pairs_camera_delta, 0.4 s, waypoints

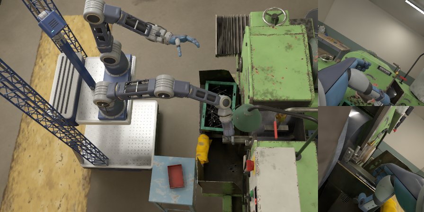R 402 173 1835, 39 60 70, -10 78 -61, 39, tips 12 4 96, 12 75 97, 6 37 62, -8 34 55. L 147 -279 1685, 47 81 -35, -86 51 3, 81, tips 13 10 103, 18 -89 104, 3 -89 105, -11 -90 102. Camera 2822, -15 -40 -91

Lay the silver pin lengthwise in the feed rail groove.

R: position x=-14 y=-7 z=-29 rotation rx=+0.0 ry=+0.6 rz=-0.3 grip=+1 thumb thumb_x=+0 thumb_y=+0 thumb_z=+0 index index_x=+0 index_y=+0 index_z=+0 middle middle_x=+0 middle_y=+0 middle_z=-1 ring ring_x=+0 ring_y=+0 ring_z=-1 | L: position x=+0 y=+0 z=+0
